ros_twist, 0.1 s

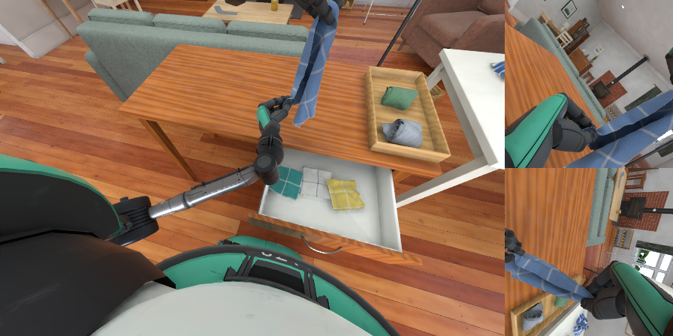R 564 -10 1125, 15 -75 -64, 88 40 -27, 0, tips 15 41 125, 20 52 126, 4 48 126, -12 47 122, -27 49 109. L 525 36 953, 86 -50 0, -50 -86 0, 0, tips 15 -40 125, 18 -52 126, 4 -51 126, -13 -47 122, -28 -49 109. Base. Head 15 54. Camera 122 19 1276, 46 15 -87, 26 -97 -3

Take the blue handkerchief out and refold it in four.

right_twist: {linear: {x: -0.002, y: -0.009, z: -0.005}, angular: {x: 0.19, y: -0.02, z: 0.04}}
right_gripper: {position: 0.000}
right_thumb: {thumb_x: 0.000, thumb_y: 0.000, thumb_z: 0.000}
right_index: {index_x: 0.000, index_y: 0.000, index_z: 0.000}
right_middle: {middle_x: 0.000, middle_y: 0.000, middle_z: 0.000}
right_ring: {ring_x: 0.000, ring_y: 0.000, ring_z: 0.000}
right_little: {little_x: 0.000, little_y: 0.000, little_z: 0.000}
left_twist: {linear: {x: 0.006, y: 0.009, z: 0.006}, angular: {x: 0.02, y: 0.02, z: -0.69}}
left_gripper: {position: 0.000}
left_thumb: {thumb_x: 0.000, thumb_y: 0.000, thumb_z: 0.000}
left_index: {index_x: 0.000, index_y: 0.000, index_z: 0.000}
left_middle: {middle_x: 0.000, middle_y: 0.000, middle_z: 0.000}
left_ring: {ring_x: 0.000, ring_y: 0.000, ring_z: 0.000}
left_little: {little_x: 0.000, little_y: 0.000, little_z: 0.000}
cmd_vel: {linear: {x: 0.000, y: 0.000}, angular: {z: 0.00}}
head: {pan: 0.00, tilt: 0.00}
